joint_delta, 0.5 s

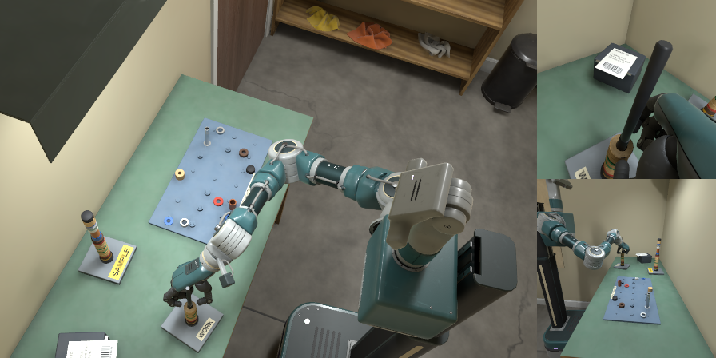R joints 60 26 -68 112 46 -69 67, 488 124 125, -14 38 -92, 94 34 0, 21, tips 16 22 107, 17 72 108, 6 43 74, -10 41 65, -22 39 59. Torso joints 645. Camera 335 460 1332, 3 -52 -85, -97 -22 10

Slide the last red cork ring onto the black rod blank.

R488646537508653582308503t500498500i500502500m500500500r500499501l500500500
